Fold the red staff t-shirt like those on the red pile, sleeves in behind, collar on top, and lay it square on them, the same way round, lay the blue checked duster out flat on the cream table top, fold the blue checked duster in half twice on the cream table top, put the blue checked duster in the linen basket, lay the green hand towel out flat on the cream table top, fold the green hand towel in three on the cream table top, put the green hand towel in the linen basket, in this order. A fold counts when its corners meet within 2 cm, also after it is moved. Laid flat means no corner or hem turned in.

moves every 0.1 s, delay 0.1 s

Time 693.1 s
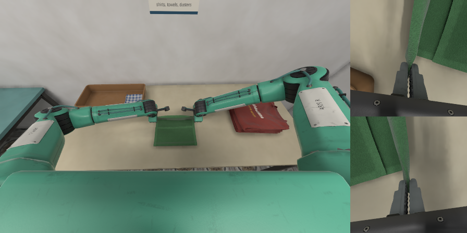C555 R537672370499592539497461592004e609564329 L469671370499592538502538408004e388596313 E500555

R501503477510500500500 L500503477510500500500
R501504477510500500500 L500504477510500500500
R500505478509500500500 L499505477510500501500
R500507478509500500500e505523492 L500506478509500501500
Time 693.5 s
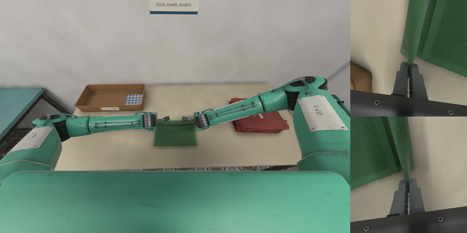C555 R538674361499585552498448585004e614571326 L470673360499586552502552414004e384601308 E500555

R501508478509500500500e508530487 L500508479509500500500
R501509479510500500500 L500509479509500500500
R501509479510500500500 L500509479509500500500
R501510479510500500500 L500509479509500500500
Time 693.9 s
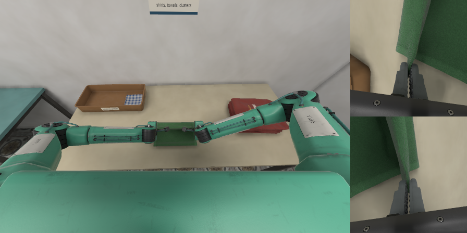C555 R538678352499578563498437578004e616582322 L469677352499578562502563422004e383606302 E500555

R500510479509500500500 L499510479510500500500e501513490
R499510481509500500500e501526488 L500510480509500500500e502513491
R500510483508500500500e504529483 L500510483508500501500
R501509487507500500500e503523486 L500508487507500501500
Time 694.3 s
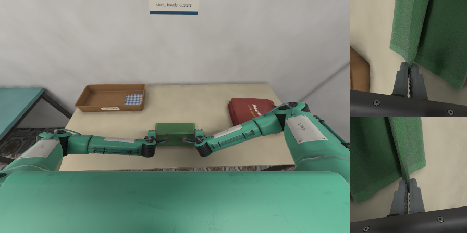C555 R538682344498569572498427569004e616593317 L470682343499569572502572431004e383612297 E500555

R501506490505500500500 L500506490505500500500
R500503494503500500500 L500503494503500500500
hold
R500499500
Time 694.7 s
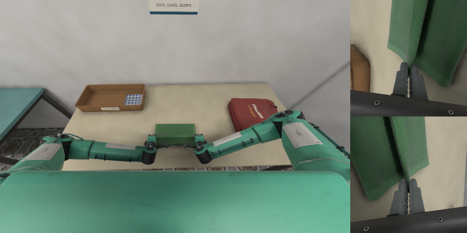C555 R538684341498564577498423564004e617600313 L469684340498564576501576436004e383616294 E500555

hold
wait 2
R501499500 L500499500
R501500500
R501500500
